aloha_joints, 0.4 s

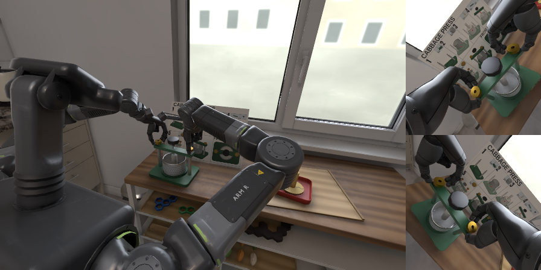R joints 125 30 -89 98 81 -73 48, 584 -45 156, -1 -1 -100, 92 39 -1, 36, tips 15 22 125, 24 73 125, 6 74 125, -10 41 60, -22 40 54. L joints 122 40 -85 102 79 -76 46, 586 112 158, 0 0 -100, -95 32 0, 34, tips 14 -23 124, 24 -72 126, 6 -72 125, -10 -42 59, -22 -40 54. Torso joints 114. Base. Camera -25 -341 539, 84 33 -43, 38 -93 3
[2.137, 0.690, -1.490, 1.775, 1.383, -1.321, 0.806, 0.36, 0.014, -0.023, 0.124, 0.024, -0.072, 0.126, 0.006, -0.072, 0.125, -0.010, -0.042, 0.059, -0.022, -0.040, 0.054, 2.184, 0.528, -1.560, 1.711, 1.410, -1.268, 0.844, 0.38, 0.015, 0.022, 0.125, 0.024, 0.073, 0.125, 0.006, 0.074, 0.125, -0.010, 0.041, 0.060, -0.022, 0.040, 0.054, 0.114, 0.000, 0.000, 0.000]

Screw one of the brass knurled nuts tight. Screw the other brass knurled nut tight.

[2.226, 0.464, -1.608, 1.704, 1.270, -1.750, 1.667, 0.36, 0.015, -0.022, 0.124, 0.024, -0.072, 0.126, 0.006, -0.072, 0.125, -0.010, -0.041, 0.064, -0.022, -0.040, 0.057, 1.997, 0.533, -1.346, 1.457, 1.844, -1.254, -0.289, 0.38, 0.015, 0.021, 0.125, 0.023, 0.073, 0.126, 0.006, 0.072, 0.125, -0.010, 0.039, 0.065, -0.022, 0.040, 0.057, 0.114, 0.000, 0.000, 0.000]
